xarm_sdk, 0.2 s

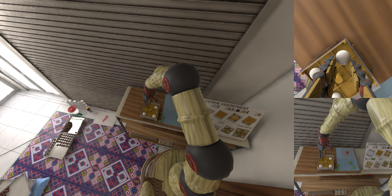R 536 259 112, 4 5 -100, 77 -64 0, 30. Base. Camera 35 183 945, 56 9 -83, 15 -99 -1
arm.set_servo_cartesian([536.5, 258.9, 112.0, -179.7, -3.6, 50.4])
arm.set_gripper_position(192)
base.move(0.0, 0.0, 0.0)

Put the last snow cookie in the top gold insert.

arm.set_servo_cartesian([536.8, 260.0, 103.4, -179.8, -3.5, 50.4])
arm.set_gripper_position(166)
base.move(0.1, 0.1, 0.0)
